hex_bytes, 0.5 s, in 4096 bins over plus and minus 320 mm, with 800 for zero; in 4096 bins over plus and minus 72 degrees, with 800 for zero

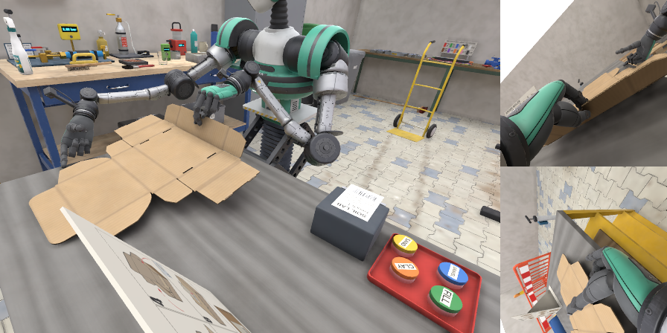R -472 346 662, 51 -6 -86, -42 85 -31, 72, tips 15 -12 123, 15 105 124, 6 44 74, -10 40 66, -21 39 59. L -128 280 746, -32 88 -35, 61 48 64, 0, tips 16 -42 124, 24 -54 126, 8 -54 125, -10 -41 57, -22 -41 52. Base. Camera 409, 3 49 87, 100 -7 0

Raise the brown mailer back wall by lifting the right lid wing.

8008008008008008003FE80080080080080080080080080080080080080080080080077C74A800800800FFF800800800800800800800800800800800800800800800800800800
